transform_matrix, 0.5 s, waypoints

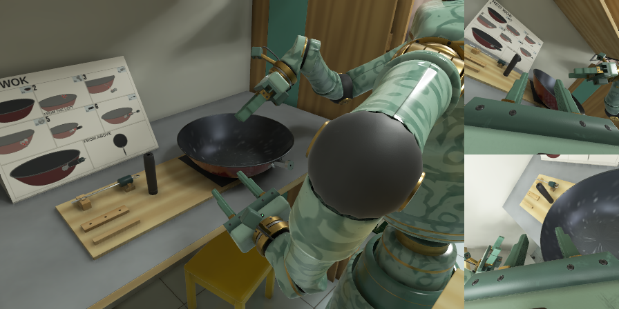R 440 185 202, 39 68 -62, 61 -69 -39, 52. L 338 379 146, 91 -39 15, -41 -81 41, 50. Base. Camera 24 830 537, 49 -71 -50, -82 -57 1
right matrix: 0.693 0.608 0.388 0.440 0.226 -0.693 0.685 0.185 0.685 -0.387 -0.617 0.202; gripper: 0.052
left matrix: 0.041 -0.414 0.910 0.338 0.433 -0.813 -0.389 0.379 0.901 0.409 0.146 0.146; gripper: 0.050
base: 0.000 0.000 0.000

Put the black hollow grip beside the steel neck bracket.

right matrix: 0.180 0.609 0.772 0.461 0.113 -0.793 0.599 0.181 0.977 -0.020 -0.212 0.211
left matrix: 0.193 -0.463 0.865 0.407 -0.383 -0.847 -0.368 0.431 0.903 -0.260 -0.341 0.107
